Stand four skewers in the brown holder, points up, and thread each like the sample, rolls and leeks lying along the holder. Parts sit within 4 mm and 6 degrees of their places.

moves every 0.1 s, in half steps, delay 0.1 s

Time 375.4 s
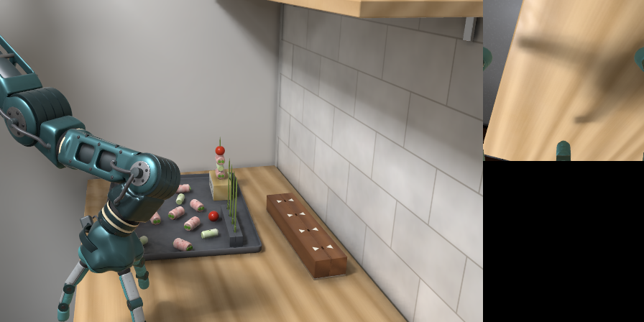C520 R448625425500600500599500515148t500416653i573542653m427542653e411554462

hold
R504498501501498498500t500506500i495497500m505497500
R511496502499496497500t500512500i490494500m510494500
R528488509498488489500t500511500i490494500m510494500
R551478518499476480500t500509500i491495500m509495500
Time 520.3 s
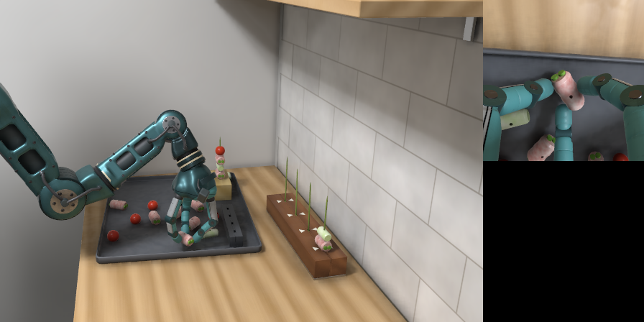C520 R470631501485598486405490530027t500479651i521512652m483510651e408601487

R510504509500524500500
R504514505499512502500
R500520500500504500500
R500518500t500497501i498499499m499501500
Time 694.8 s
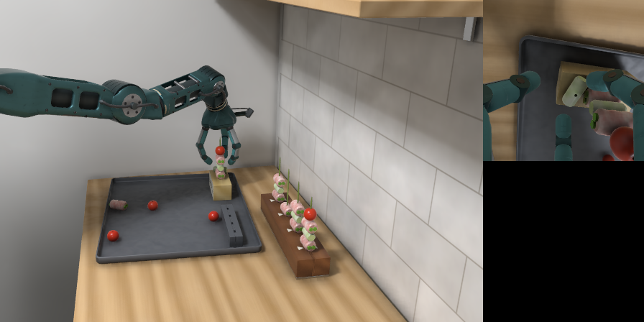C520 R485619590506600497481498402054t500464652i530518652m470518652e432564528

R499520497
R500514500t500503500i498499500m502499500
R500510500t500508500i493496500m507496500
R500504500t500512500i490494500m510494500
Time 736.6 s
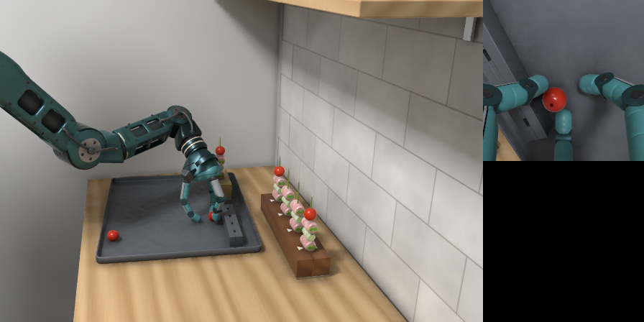C520 R479635533515597483433523570035t500475653i522513653m477513652e412583508

R500502500t500500499i494497500m499500500
Rt500504498i497498498m504498498
Rt500506498i496497498m505497497
Rt500506498
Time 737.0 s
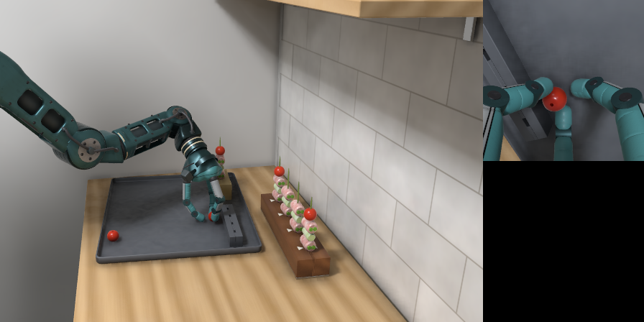C520 R479635533515597483433523570023t500479653i514508653m481511653e412583508

hold
R500496500500496500500
R499486497500494500500
R499472494500484500500
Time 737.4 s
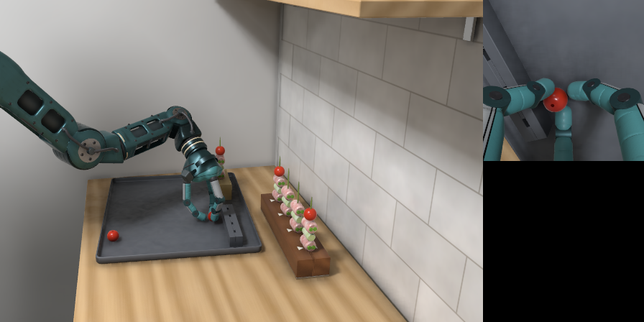C520 R479635533515597483432523569020t500480653i512507651m481511653e412583508

R498458489500468500500
R493460481500450500500
R491476474500434500500
R489492473500426500500
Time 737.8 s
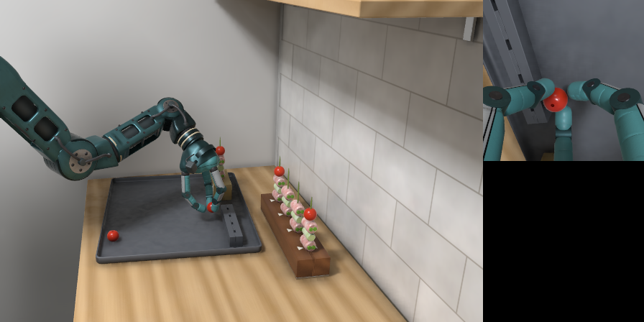C520 R479628531518597487418522552020t500480652i512507651m481511653e407589502

R492500473500422500500
R492502476500426500500
R493502478500436500500
R495510482500452500500
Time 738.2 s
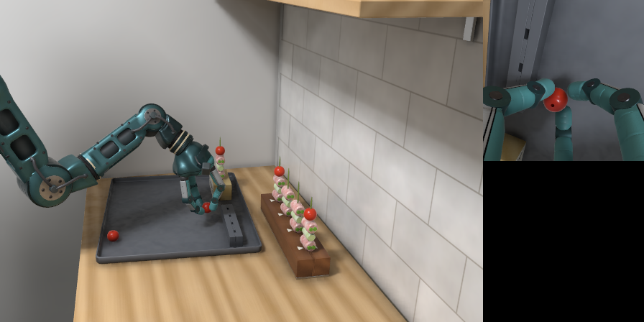C520 R477627526522598499402522501020t500480652i512507651m481511653e398597489

R498526489501470498500
R498536496500484500500
R498534499500494500500
R500524500t500502499m503498499
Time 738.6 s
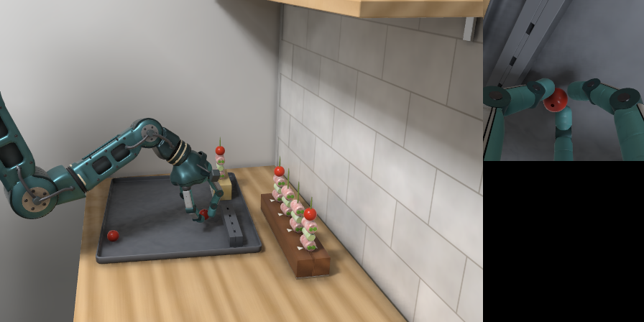C520 R476631523522597504405522476020t500480652i512507651m481511653e394599483

R500514500t500501500m501500500
R500506500t500499500i501501500m499501500
Rt500498500i502501500m498501500
Rt500498499i503502500
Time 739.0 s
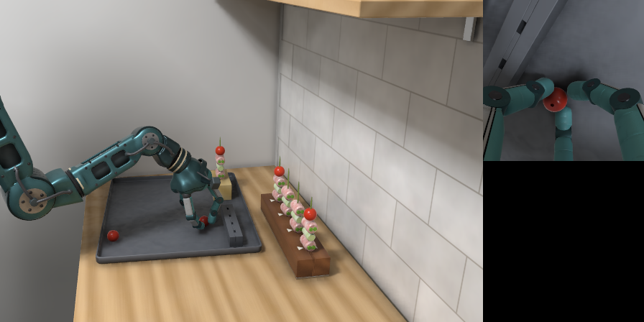C520 R476635523522597505406523476022t500479653i512507651m480512653e393599482

Rt500497499i503502500m498501499
Rt500493500i509505501m494503500
Ri509505502m495503500
Ri508505501m498501500
